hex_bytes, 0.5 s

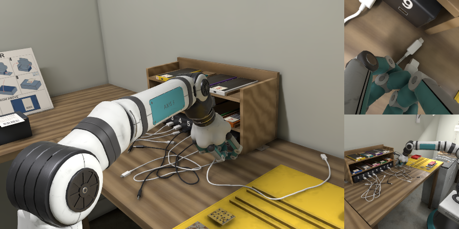R 107 436 836, 32 89 33, 41 19 -89, 13, tips 0 -10 133, -20 7 91, 9 18 133, 14 1 116, 11 -10 115. Base. Camera 459, -2 34 94, 100 7 0

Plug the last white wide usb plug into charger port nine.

8D57A08B57A283283EFF5800800800800800800800800800800800800800800800800800800
